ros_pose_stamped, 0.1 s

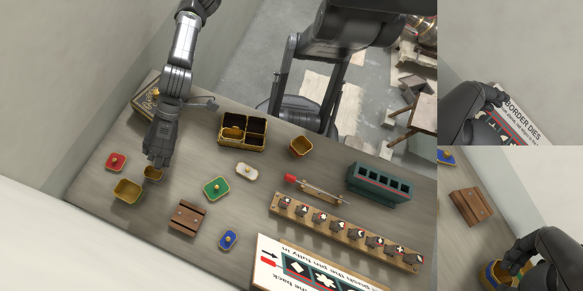R 489 -525 885, 12 -24 -96, 99 3 12, 16, tips 15 32 125, 24 62 125, 6 63 126, -10 41 66, -21 39 60. L 502 243 1105, 27 -96 1, -96 -27 -4, 96, tips 15 12 123, 21 -106 124, 4 -106 125, -13 -107 122, -28 -104 102. Base. Camera 735 -352 1580, -40 -3 -91, -14 99 3
right_pose: {position: {x: 0.4890, y: -0.5247, z: 0.8851}, orientation: {x: 0.694, y: 0.706, z: -0.044, w: 0.131}}
right_gripper: {position: 0.0159}
right_thumb: {thumb_x: 0.0147, thumb_y: 0.0316, thumb_z: 0.1246}
right_index: {index_x: 0.0237, index_y: 0.0623, index_z: 0.1253}
right_middle: {middle_x: 0.0064, middle_y: 0.0626, middle_z: 0.1255}
right_ring: {ring_x: -0.0096, ring_y: 0.0405, ring_z: 0.0658}
right_little: {little_x: -0.0211, little_y: 0.0393, little_z: 0.0597}
left_pose: {position: {x: 0.5025, y: 0.2430, z: 1.1045}, orientation: {x: 0.551, y: -0.436, z: 0.576, w: 0.418}}
left_gripper: {position: 0.0960}
left_thumb: {thumb_x: 0.0150, thumb_y: 0.0120, thumb_z: 0.1231}
left_index: {index_x: 0.0211, index_y: -0.1056, index_z: 0.1242}
left_middle: {middle_x: 0.0040, middle_y: -0.1062, middle_z: 0.1253}
left_ring: {ring_x: -0.0126, ring_y: -0.1069, ring_z: 0.1215}
left_little: {little_x: -0.0281, little_y: -0.1044, little_z: 0.1022}
base: {forward: 0.0000, left: 0.0000, turn_left: 0.000}

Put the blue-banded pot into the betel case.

right_pose: {position: {x: 0.5015, y: -0.5455, z: 0.8791}, orientation: {x: 0.742, y: 0.654, z: -0.044, w: 0.143}}
right_gripper: {position: 0.0157}
right_thumb: {thumb_x: 0.0148, thumb_y: 0.0314, thumb_z: 0.1246}
right_index: {index_x: 0.0237, index_y: 0.0620, index_z: 0.1260}
right_middle: {middle_x: 0.0064, middle_y: 0.0623, middle_z: 0.1259}
right_little: {little_x: -0.0218, little_y: 0.0392, little_z: 0.0592}
left_pose: {position: {x: 0.5023, y: 0.2432, z: 1.1046}, orientation: {x: 0.550, y: -0.436, z: 0.577, w: 0.418}}
